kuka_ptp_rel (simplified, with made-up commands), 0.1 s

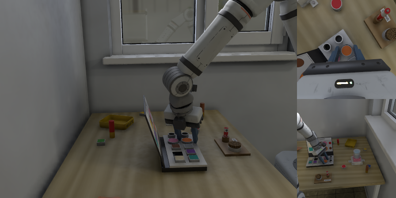R joints -1 19 120 -27 54 133, 460 -72 37, -16 -37 -91, -92 38 1, 45. Torso joints 324. Base. Camera 507 719 377, 10 -96 -25, -100 -9 -2

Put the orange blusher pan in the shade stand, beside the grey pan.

GRIP(49.8)
